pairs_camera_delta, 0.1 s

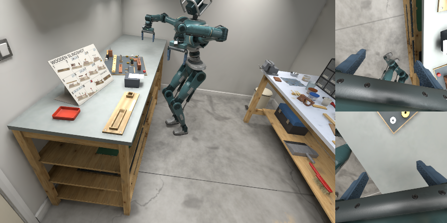R -211 -768 1898, -11 81 58, -96 -24 16, 110. L 59 -348 1213, -10 81 58, -87 -35 35, 110. Base. Camera 690, 10 -81 -58

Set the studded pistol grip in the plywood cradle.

R: position x=+0 y=+0 z=+0 rotation rx=+0.0 ry=+0.0 rz=+0.1 | L: position x=+0 y=+0 z=+0 rotation rx=+0.0 ry=+0.0 rz=-0.1 | base forward=+17 left=+27 turn_left=+7.0
